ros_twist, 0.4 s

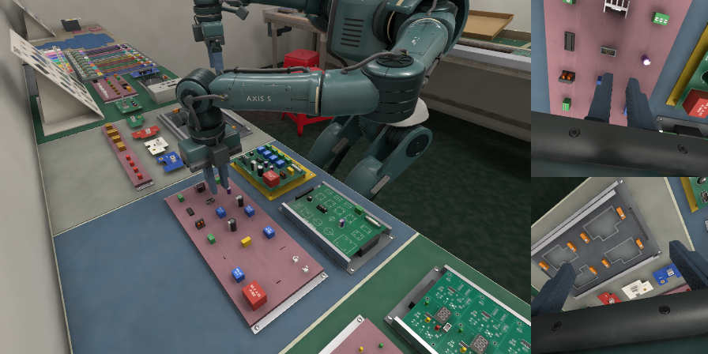R 485 -22 205, 0 0 -100, 0 100 0, 110. L 553 302 66, -1 1 -100, -94 -34 1, 17. Base. Camera 572 768 454, -20 -75 -63, -96 29 -4

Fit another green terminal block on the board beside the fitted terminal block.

right_twist: {linear: {x: 0.000, y: 0.000, z: 0.000}, angular: {x: 0.00, y: 0.00, z: 0.00}}
right_gripper: {position: 0.110}
left_twist: {linear: {x: 0.176, y: -0.085, z: -0.033}, angular: {x: -0.03, y: 0.01, z: 0.00}}
left_gripper: {position: 0.017}
cmd_vel: {linear: {x: 0.000, y: 0.000}, angular: {z: 0.000}}
